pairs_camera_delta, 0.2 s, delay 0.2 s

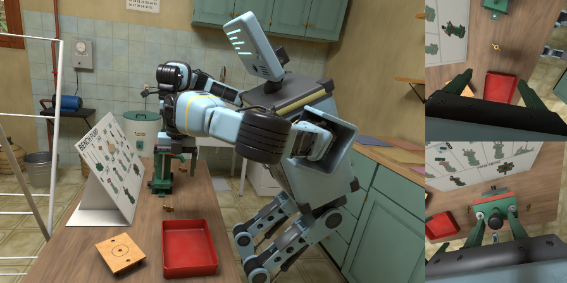R -180 -41 968, -11 94 32, -14 -33 93, 50. L -120 94 799, -11 94 33, 98 6 17, 100. Base. Camera 537, 11 -94 -32

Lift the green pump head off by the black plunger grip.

R: position x=+0 y=+0 z=+0 grip=-42 | L: position x=+0 y=+0 z=+0 grip=-1 | base forward=+0 left=+0 turn_left=+0.0
